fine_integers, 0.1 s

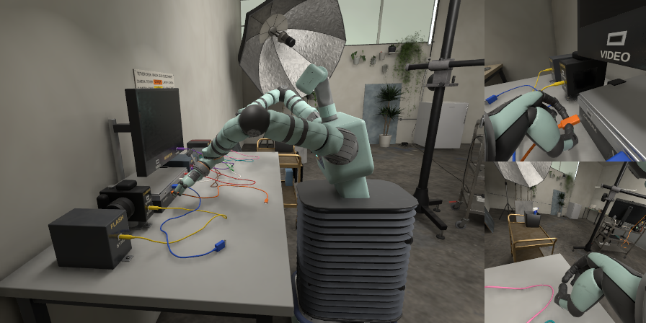R 444 -408 140, 29 -40 -87, -82 -58 0, 0, tips 14 32 90, 15 48 92, 5 36 62. L 681 254 55, 64 -1 -77, -2 -100 0, 3, tips 15 -28 91, 17 -48 92, 6 -38 52. Base. Camera 346 1099 423, 10 -96 -27, -99 -10 -2
44361,-40829,14046,25126,-13028,6666,0,1435,3164,9013,1528,4768,9224,515,3634,6226,68084,25358,5532,29477,-350,10754,289,1520,-2769,9060,1692,-4840,9193,556,-3796,5166,0,0,0

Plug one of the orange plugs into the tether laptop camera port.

44370,-40833,14038,25131,-13033,6669,34,1502,3175,9082,1519,4738,9219,502,3645,6232,68554,25361,5423,29802,210,9944,0,1648,-3901,8497,1759,-3759,8504,554,-3799,5156,-3,-1,-1
